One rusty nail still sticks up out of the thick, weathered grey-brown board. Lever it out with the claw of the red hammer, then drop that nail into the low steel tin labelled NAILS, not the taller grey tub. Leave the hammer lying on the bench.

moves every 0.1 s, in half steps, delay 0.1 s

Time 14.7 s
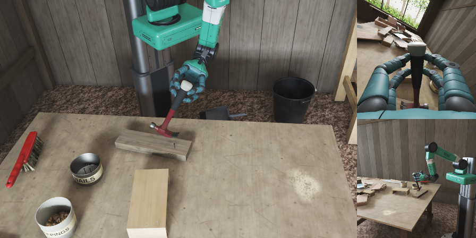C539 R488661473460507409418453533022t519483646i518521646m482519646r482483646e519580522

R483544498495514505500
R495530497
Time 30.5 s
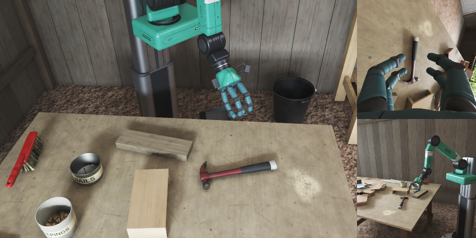C539 R538685477534574443523434428045t518469647i518531647m482530647r482469647e508565528

done
